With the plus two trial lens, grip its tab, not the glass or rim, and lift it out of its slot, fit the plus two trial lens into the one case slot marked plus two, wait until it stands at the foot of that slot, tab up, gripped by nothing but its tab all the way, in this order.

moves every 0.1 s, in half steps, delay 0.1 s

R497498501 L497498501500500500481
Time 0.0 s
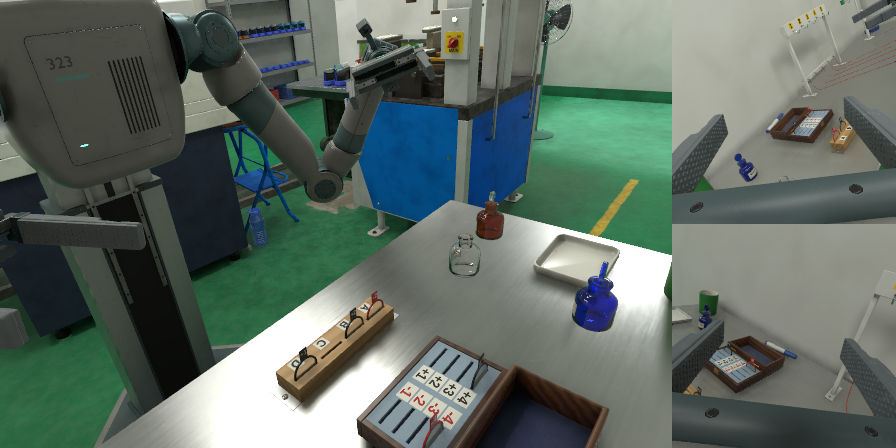C528 R450542318599507486487490401128e329601344 L523537441497507400404529505128e483605515

L486508484504502500500
L468524458512506502467
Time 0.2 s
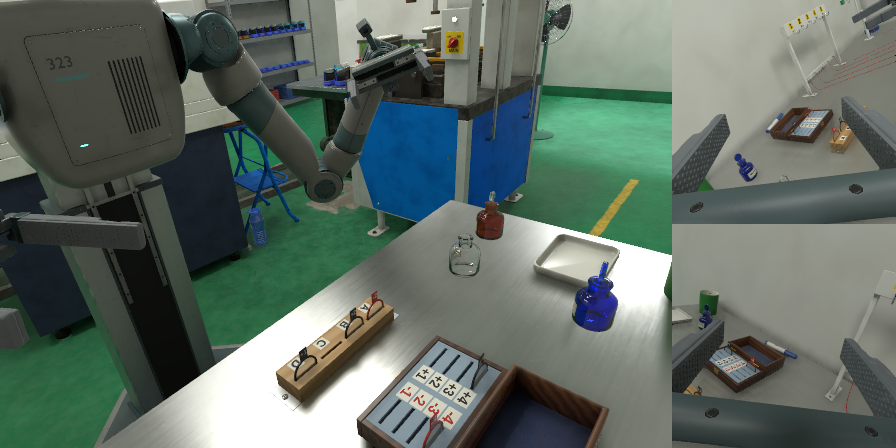C528 R450542318599507486487490401128e329601344 L523537440497508400404529505109e483605514

L450540431521510504500
L438550416524512506481
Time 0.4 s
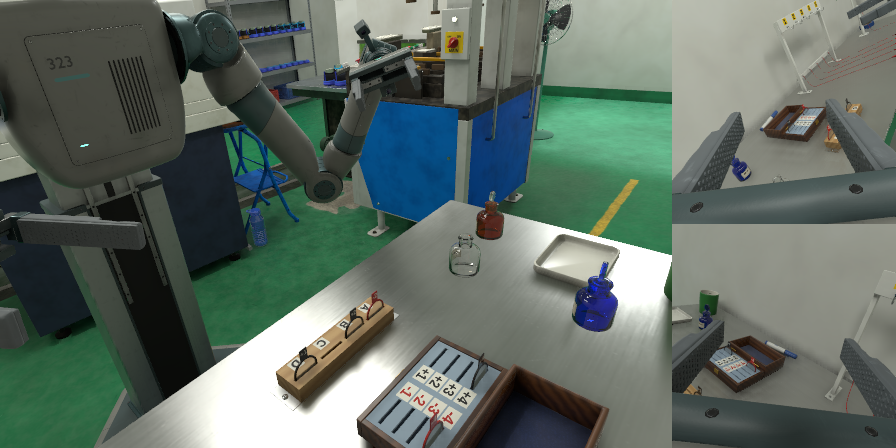C528 R450542318599507486487490401128e329601344 L519541435494513401404528509090e483606514

L433556409527512505500e510502472
L431560408527512505482e512502464
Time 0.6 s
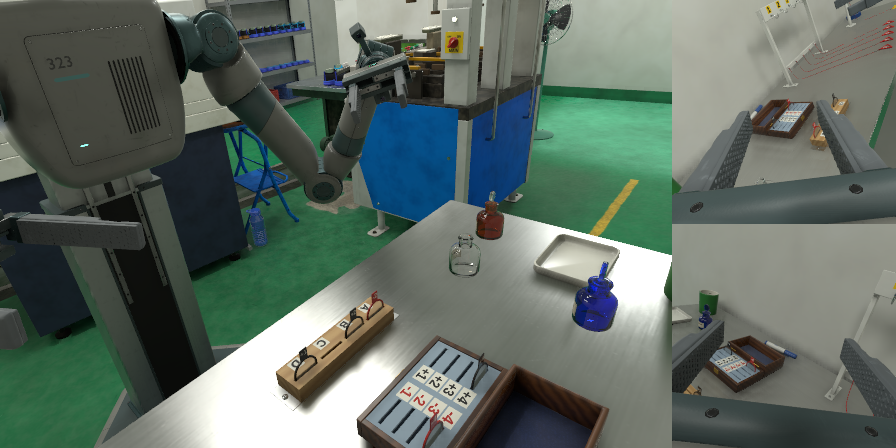C528 R450542317599507486487490401128e329601344 L513546426490521403404525515071e484606512

L433562409529512506500e514500456
L432564410529512506481e514500451
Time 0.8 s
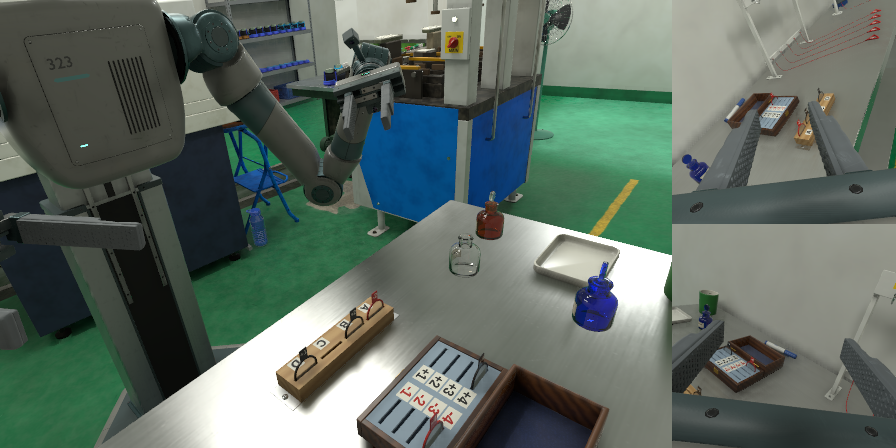C528 R450542317599507486487490401128e329601344 L507551418486529405405522520053e485606508

L433566413529512506500e513500446
L433568413529514506500e514502439
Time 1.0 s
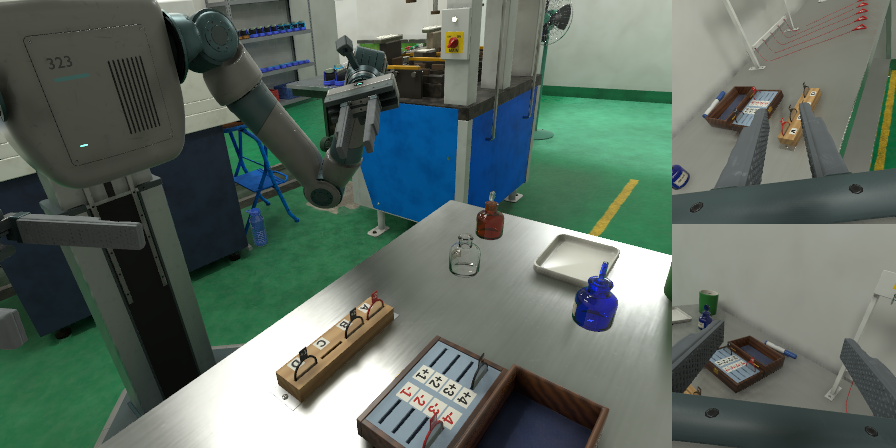C528 R450542317599507486487490401128e329601344 L501557410482537409405518526034e486606504

L434570414529514506500e510502433
R499498502 L436572415529514506500e506502429
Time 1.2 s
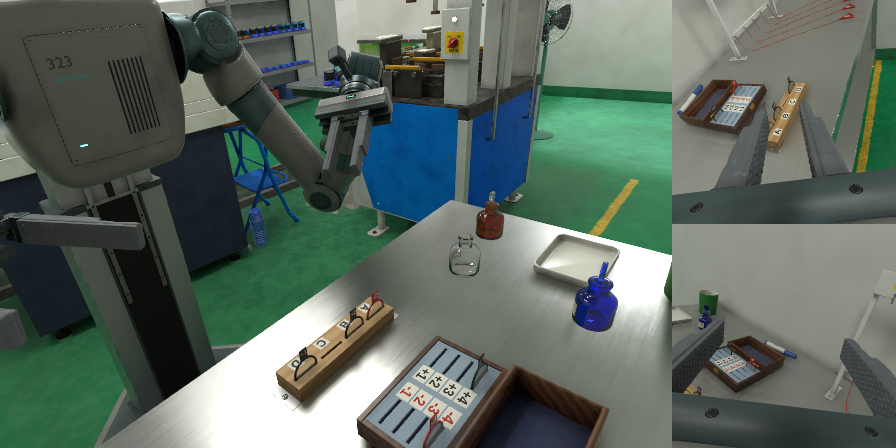C528 R450542317599507486487490401128e329601344 L495564402477544413406514531034e487606498

L435572417528512503500e506498433
L437574418528512503500e519490451
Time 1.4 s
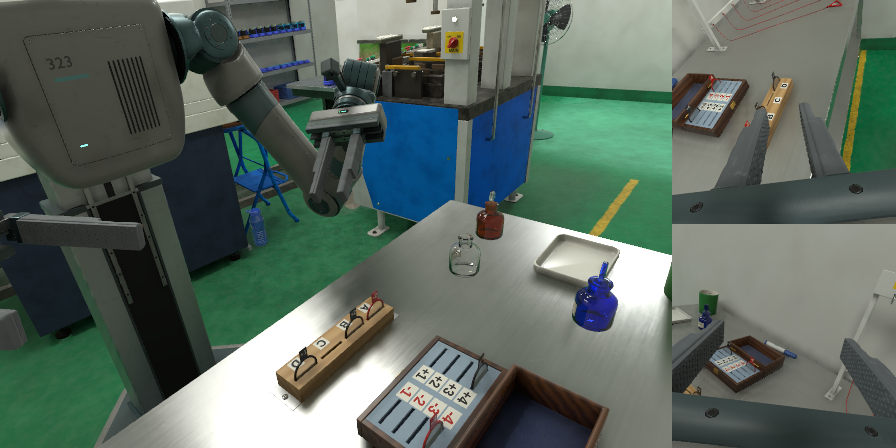C528 R450542317599507486487490401128e329601344 L490570394473551418407509536034e487606492

L440570424527512505500e520488452
L447566432524510506500
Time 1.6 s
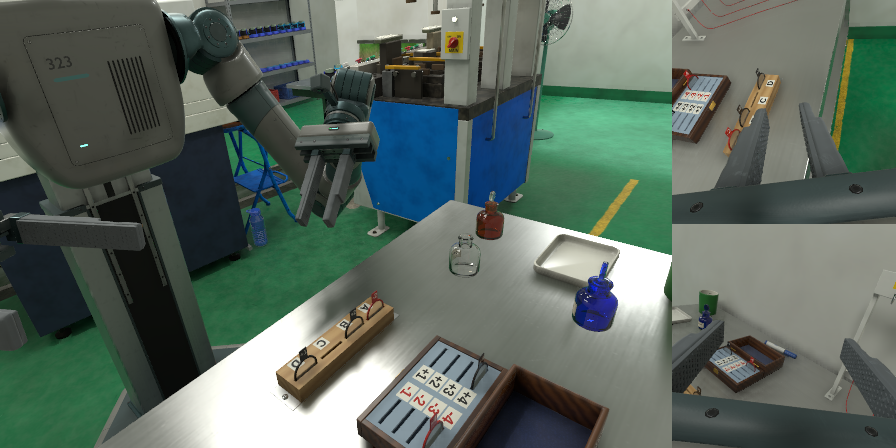C528 R450542317599507486487491401128e330601344 L484577387470558424409505540034e489605488

L461550450519508503500
L476526472
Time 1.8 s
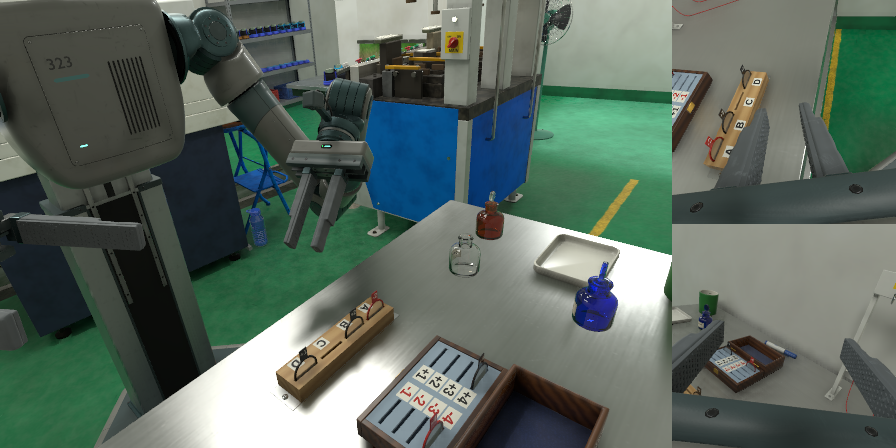C528 R450543317599507486487491401128e330601344 L480582382467562429410501543034e489605483

hold
hold
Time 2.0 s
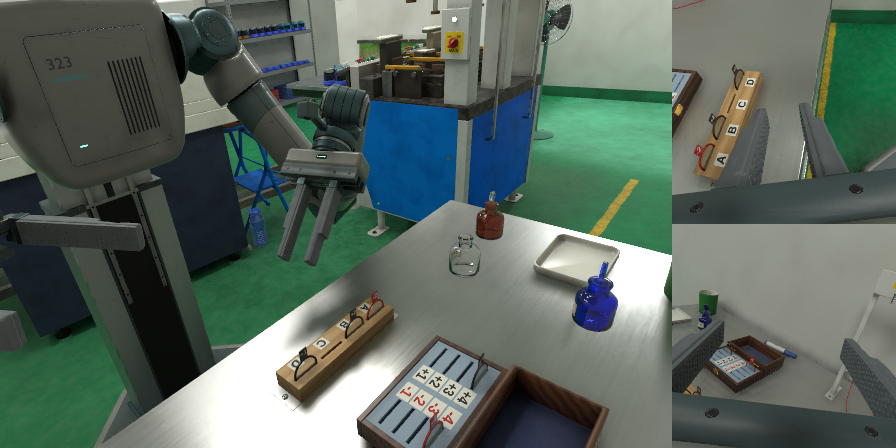C528 R450542317599507486487491401128e329601344 L479584380466563430410500544034e489605482

hold
hold
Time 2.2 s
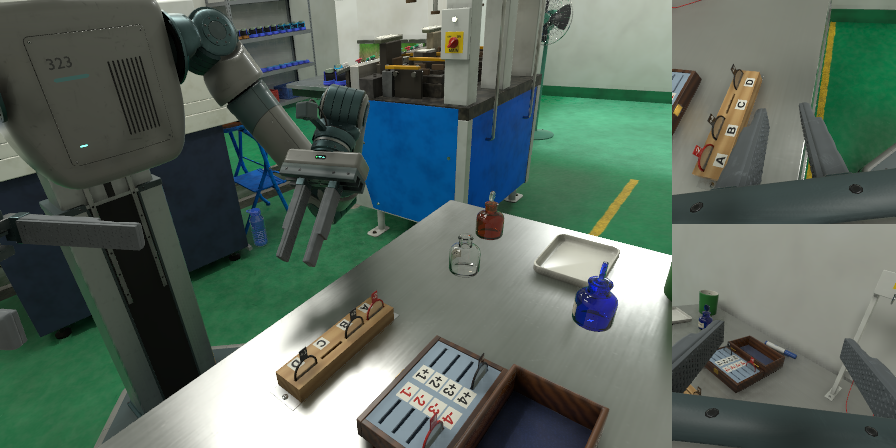C528 R450542317599507486487491401128e329601344 L479584380467563430410501544034e489605482

hold
hold
L500498504
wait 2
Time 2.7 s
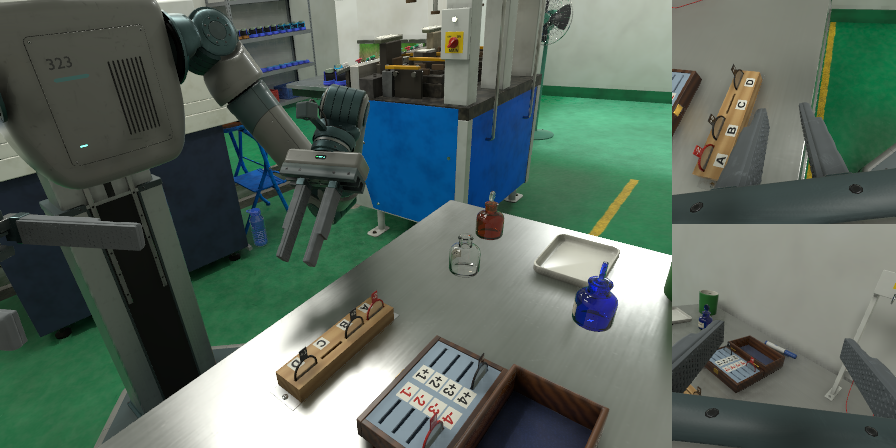C528 R450542317599507486487491401128e329601344 L479583380467563430410501544034e489605482

L499498502
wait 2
L517490484500508500500
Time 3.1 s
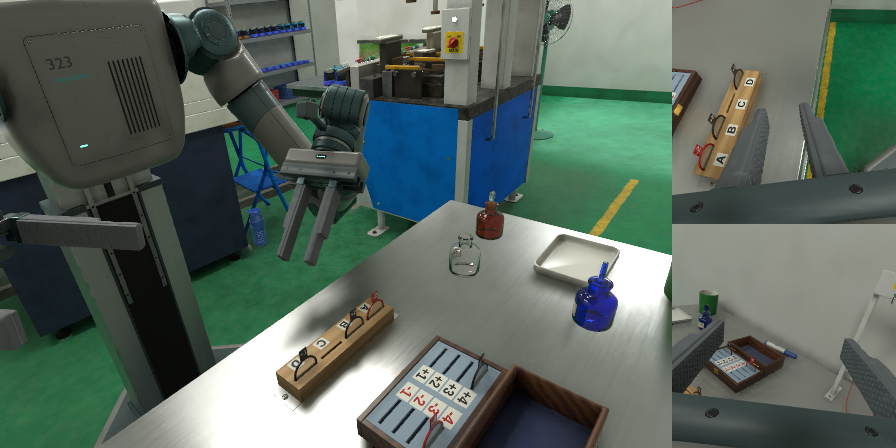C528 R450542317599507486487491401128e329601344 L479583381467563430410501544034e489605482

L537484468500516500500
L558482449502526501500
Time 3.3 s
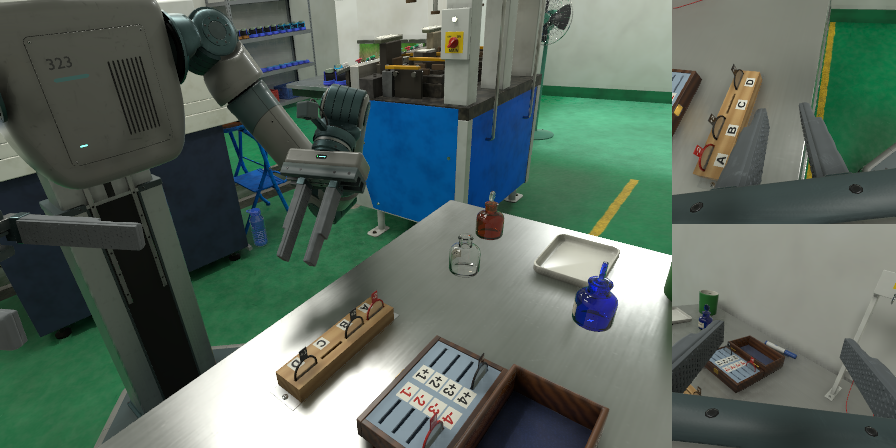C528 R450542317599507486487490401128e329601344 L480583379465563431411501546034e492602479

L570488439503530499500e578430450
L574498435501532498500e574426448
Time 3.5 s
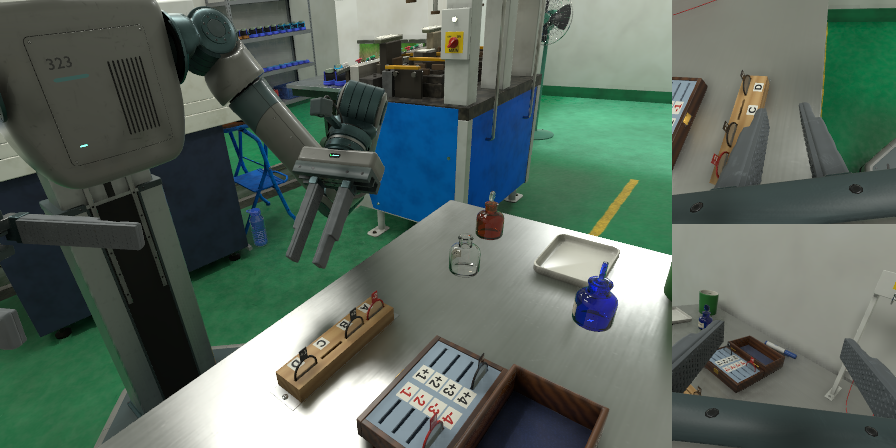C528 R450542317599507486487491401128e330601344 L486582374459564435415500553034e498597474

L569514437501530498500
L548538446501524498500
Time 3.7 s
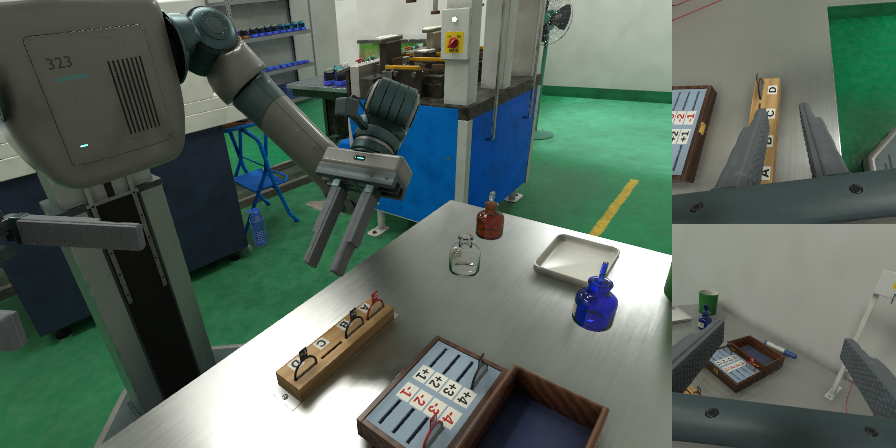C528 R450543317599507486487491401128e329601344 L493582368452564440421500562034e504590469

L525554457501514498500
L507554474498506499500
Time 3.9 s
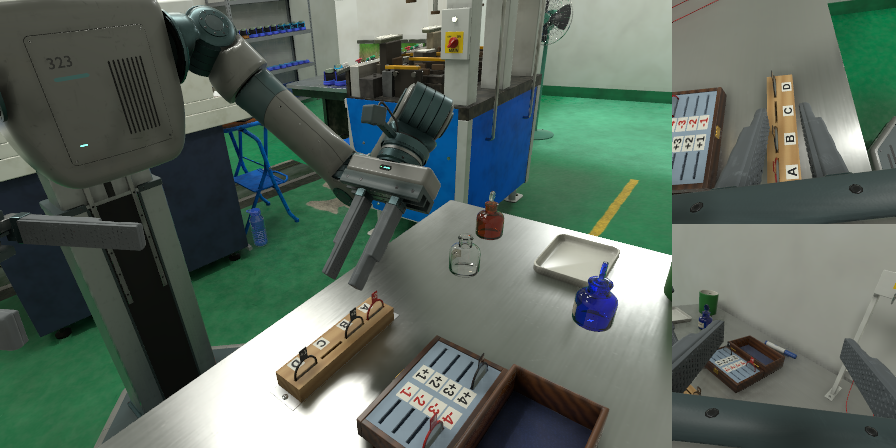C528 R450543317599507486487491401128e329601344 L497585363448565444426499568034e505588466

L498540487498502499500
hold
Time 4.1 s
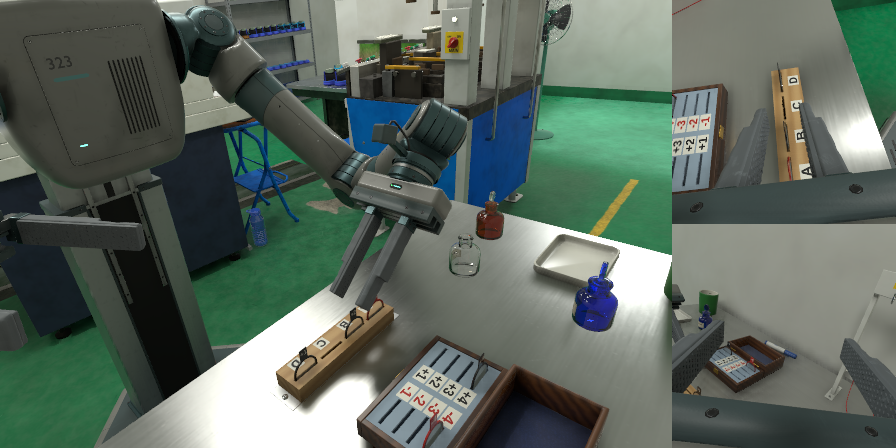C528 R450543317599507486487491401128e329601344 L497590360447564445428499569034e504589466

L497508501
hold
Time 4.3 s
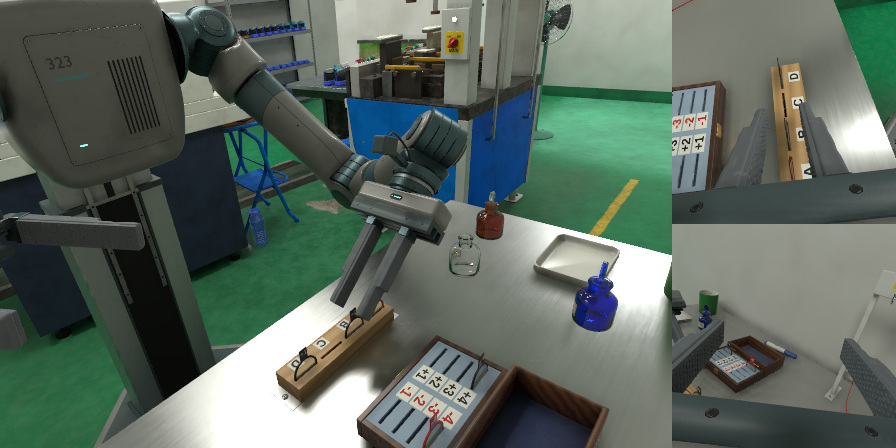C528 R450542317599507486487490401128e329601344 L497592360447564445428500569034e504590466

L499500502
hold
